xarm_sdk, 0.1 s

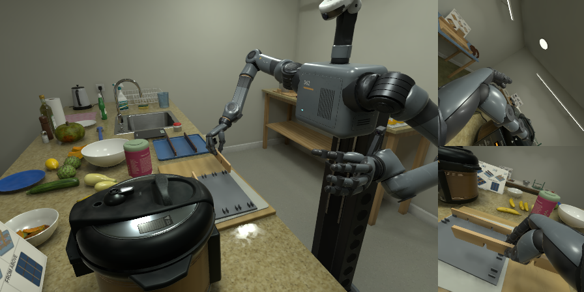R 459 -229 138, 7 42 -90, 100 1 8, 2, tips 16 36 124, 24 55 125, 6 55 124, -14 43 56. L 403 367 351, 90 -39 17, -39 -92 -6, 96, tips 17 13 122, 29 -106 123, 6 -107 125, -18 -107 121. Base. Camera 778 748 598, -29 -87 -39, -94 33 -2
right.set_servo_cartesian([459.4, -229.3, 137.8, 174.8, -24.7, 92.6])
right.set_gripper_position(20)
right.move_thumb(15.7, 36.0, 123.7)
right.move_index(24.1, 54.5, 125.5)
right.move_middle(5.6, 55.1, 124.2)
right.move_ring(-13.5, 42.5, 56.5)
left.set_servo_cartesian([403.1, 366.7, 351.3, -20.4, -79.4, 177.2])
left.set_gripper_position(850)
left.move_thumb(16.9, 12.6, 122.0)
left.move_index(29.1, -106.0, 123.5)
left.move_middle(5.6, -106.9, 124.6)
left.move_ring(-18.0, -107.0, 121.0)
base.move(0.0, 0.0, 0.0)

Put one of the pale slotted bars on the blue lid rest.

right.set_servo_cartesian([469.7, -279.9, 135.7, 174.8, -24.7, 83.6])
right.set_gripper_position(0)
right.move_thumb(19.3, 58.9, 114.2)
right.move_index(23.2, 41.3, 120.1)
right.move_middle(5.6, 46.3, 119.1)
right.move_ring(-13.4, 42.7, 56.3)
left.set_servo_cartesian([403.2, 367.3, 351.1, -20.3, -79.4, 177.1])
